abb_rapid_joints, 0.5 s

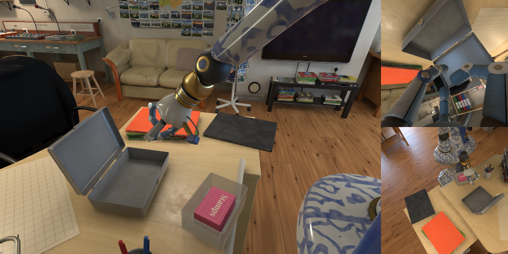R joints -72 25 4 109 25 9 -57, 179 576 210, 5 61 -79, -35 75 56, 10, tips 0 0 146, 17 9 108, -17 9 108. Torso joints 516. Camera -276 375 524, 84 18 -51, 21 -98 0
MoveAbsJ [-72.4,25.2,4.4,108.7,24.8,9.4,-56.9], vmax, fine, tool0;
g_MoveTo 9.6;
Set_thumb [0.0,0.4,146.2];
Set_index [16.7,9.3,108.3];
Set_middle [-16.5,9.5,108.1];
Set_torso [516.3];

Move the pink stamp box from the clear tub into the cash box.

MoveAbsJ [-91.1,16.2,-11.4,130.4,12.5,2.6,-54.2], vmax, fine, tool0;
g_MoveTo 10.0;
Set_thumb [0.0,0.3,146.2];
Set_index [16.1,9.8,108.3];
Set_middle [-16.5,9.5,108.0];
